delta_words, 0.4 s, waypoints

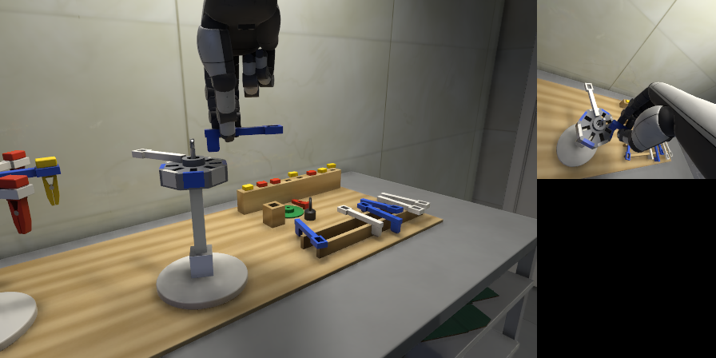R -62 65 497, 0 100 7, -17 -7 98, 6, tips 21 52 176, 33 79 178, 9 80 177, -14 60 80, -31 59 72. Base. Camera 329, 0 29 96, 100 2 0

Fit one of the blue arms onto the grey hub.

R right 2 down 12 tipaway 0 close 6t502517494i498491497m499492496r500500500l501500500 B500500500
